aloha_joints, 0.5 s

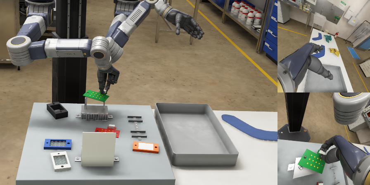R joints 26 77 -81 84 108 -89 -73, 409 -37 107, 4 -7 -100, -66 75 -7, 9, tips 14 34 124, 24 58 126, 7 59 126, -10 43 56, -22 42 51. L joints -36 71 46 134 -54 -91 34, 451 334 345, 85 -12 -51, -11 -99 5, 96, tips 15 12 123, 21 -106 124, 4 -106 125, -13 -107 122, -28 -104 102. Torso joints 588. Base. Camera 1785 -678 815, -78 46 -42, 47 88 10
[-0.631, 1.234, 0.797, 2.334, -0.946, -1.590, 0.592, 1.00, 0.015, 0.012, 0.123, 0.021, -0.106, 0.124, 0.004, -0.106, 0.125, -0.013, -0.107, 0.122, -0.028, -0.104, 0.102, 0.451, 1.349, -1.413, 1.462, 1.883, -1.552, -1.278, 0.09, 0.014, 0.034, 0.124, 0.024, 0.058, 0.126, 0.007, 0.059, 0.126, -0.010, 0.043, 0.056, -0.022, 0.042, 0.051, 0.588, 0.000, 0.000, 0.000]

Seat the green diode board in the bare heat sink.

[-0.631, 1.234, 0.797, 2.334, -0.946, -1.590, 0.592, 1.00, 0.015, 0.012, 0.123, 0.021, -0.106, 0.124, 0.004, -0.106, 0.125, -0.013, -0.107, 0.122, -0.028, -0.104, 0.102, 0.417, 1.363, -1.396, 1.422, 1.905, -1.670, -1.461, 0.00, 0.015, 0.045, 0.121, 0.022, 0.052, 0.124, 0.006, 0.054, 0.123, -0.010, 0.043, 0.056, -0.022, 0.042, 0.051, 0.588, 0.000, 0.000, 0.000]
